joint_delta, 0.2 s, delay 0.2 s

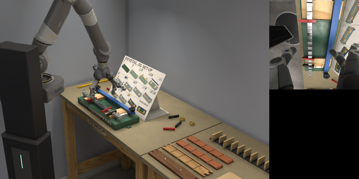R joints 66 22 29 136 -30 30 8, 349 -228 137, 2 1 -100, 83 -55 1, 115, tips 0 -74 177, 30 120 161, 0 65 178, -30 125 157. Torso joints 879. Base. Camera -1443 -1157 1053, 85 35 -40, 38 -92 0

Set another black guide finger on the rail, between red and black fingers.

R617521507422495570362474t500513500i500505495m500487500r500500500 B500500500
